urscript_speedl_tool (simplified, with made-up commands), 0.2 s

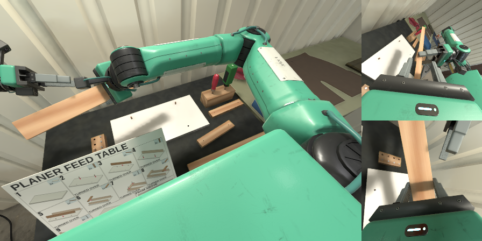R -262 343 358, -68 67 29, -46 -70 55, 58. L -349 292 353, 89 33 31, 45 -70 -55, 50. Base. Head -25 55. Camera 647, 0 82 58, 100 0 0

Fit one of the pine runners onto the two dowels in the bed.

right: speedl(in_tool([0.006, 0.002, -0.004, 0.00, 0.00, 0.00]), a=5)
right: rq_move(145)
left: speedl(in_tool([0.062, -0.017, 0.050, 0.01, -0.71, 0.02]), a=5)
left: rq_move(139)
set_base([0.000, 0.000, 0.00])
set_head([0.00, 0.00])
